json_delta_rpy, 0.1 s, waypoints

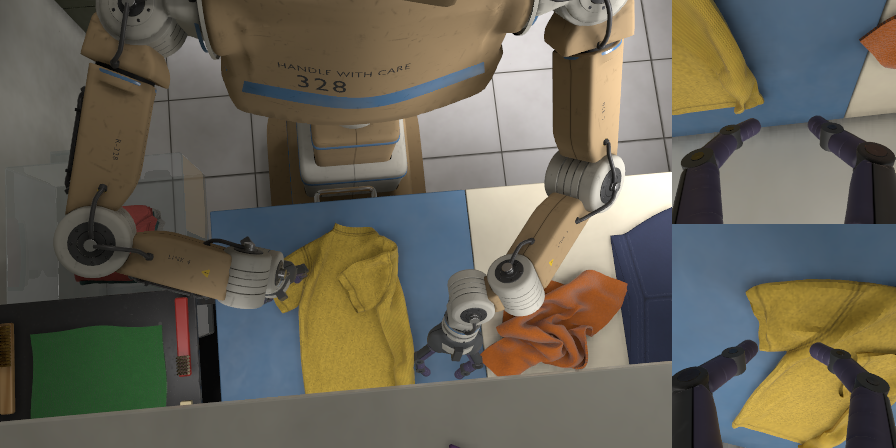R 376 -171 883, 12 6 -99, -47 88 0, 48, tips 0 -33 146, 0 32 147. L 555 118 915, 58 -9 -81, 16 99 0, 44, tips 0 31 146, 0 -30 147. Base. Camera 395 -70 1972, -12 1 -99, 8 100 0

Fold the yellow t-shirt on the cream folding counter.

{"right": {"position": {"x": -1.2, "y": -9.6, "z": -12.9}, "rotation": {"roll": 0.2, "pitch": 0.3, "yaw": 1.6}, "thumb": {"thumb_x": 0.0, "thumb_y": 0.3, "thumb_z": 0.0}, "index": {"index_x": 0.0, "index_y": -1.0, "index_z": 0.0}}, "left": {"position": {"x": 0.2, "y": 0.7, "z": 0.8}, "rotation": {"roll": -0.5, "pitch": -0.3, "yaw": 0.0}, "thumb": {"thumb_x": 0.0, "thumb_y": 0.3, "thumb_z": 0.0}, "index": {"index_x": 0.0, "index_y": 0.7, "index_z": -0.1}}, "base": {"forward": -0.4, "left": 0.1, "turn_left": 0.0}}
